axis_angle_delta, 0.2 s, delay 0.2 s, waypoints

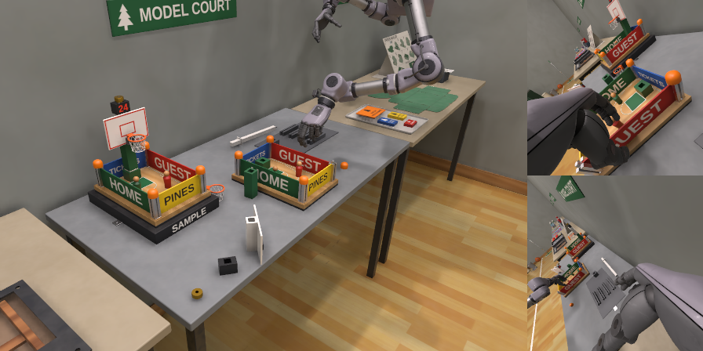R 349 -212 410, -57 67 -48, 82 38 -43, 96, tips 15 -12 123, 26 105 124, 5 106 125, -16 106 122, -40 102 103. L 276 484 133, 1 2 -100, -48 -88 -2, 45, tips 15 -17 124, 23 -77 125, 5 -77 125, -11 -40 66, -27 -37 59. Base. Camera 20 1845 753, 26 -83 -49, -95 -31 1

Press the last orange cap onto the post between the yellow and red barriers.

right position: 0.0 0.0 0.0; rotation: -0.47 -0.62 0.62 0.3; thumb: 0.0 0.0 0.0; index: 0.0 0.0 0.0; ring: 0.0 0.0 0.0
left position: -9.0 -5.5 -2.2; rotation: -0.07 0.03 1.00 14.8; gripper: 4.5; thumb: 0.0 0.0 0.0; index: 0.0 0.0 0.0; middle: 0.0 0.0 0.0; ring: 0.0 0.1 -0.1; little: 0.0 0.0 0.0
base: 0.0 0.0 0.0
